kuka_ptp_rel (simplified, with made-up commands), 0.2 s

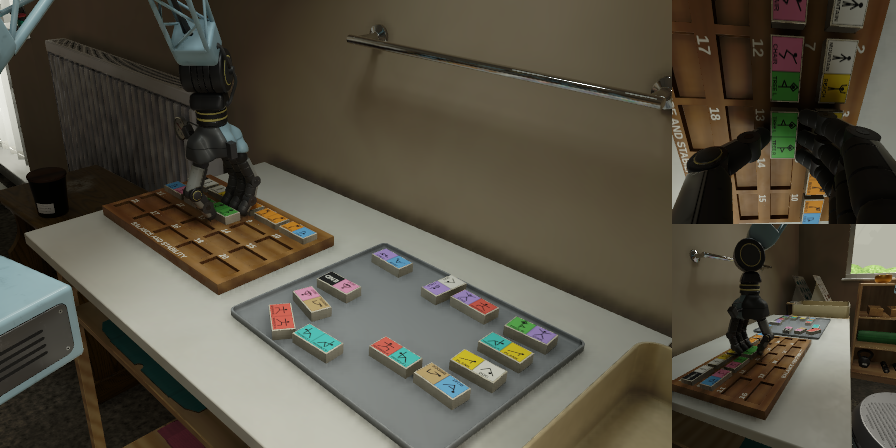R joints -15 52 5 91 -10 36 41, 768 231 808, 5 -2 -100, 96 -26 5, 34, tips 0 -30 175, 30 27 178, 0 28 178, -30 28 178. Torso joints 505. Camera -145 -607 1365, 76 47 -44, 53 -85 1

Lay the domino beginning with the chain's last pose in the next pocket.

GRIP(38.0)
SET_thumb({thumb_x 0.0, thumb_y -1.4, thumb_z 0.1})
SET_index({index_x 0.0, index_y 1.6, index_z 0.1})
SET_middle({middle_x 0.0, middle_y 1.6, middle_z 0.1})
SET_ring({ring_x 0.0, ring_y 1.6, ring_z 0.1})
